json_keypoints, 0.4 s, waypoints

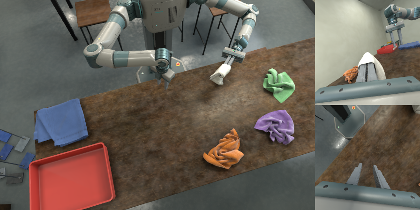R 570 -150 192, 0 0 -100, 82 58 0, 42. L 592 217 206, 66 -75 4, -74 -65 -16, 4. Base. Camera 1141 -300 1238, -40 7 -91, 27 96 -4
{"right": {"points": [570.0, -149.5, 312.0, 544.6, -167.8, 192.1, 595.5, -131.8, 192.0]}, "left": {"points": [513.5, 307.1, 200.5, 583.3, 208.7, 203.7, 601.2, 224.6, 207.6]}, "base": [0.0, 0.0, 0.000]}

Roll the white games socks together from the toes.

{"right": {"points": [569.8, -149.9, 311.9, 544.4, -167.8, 191.9, 595.6, -132.3, 191.9]}, "left": {"points": [515.1, 331.8, 185.8, 592.6, 239.6, 186.3, 606.7, 253.6, 183.8]}, "base": [0.0, 0.3, 0.000]}
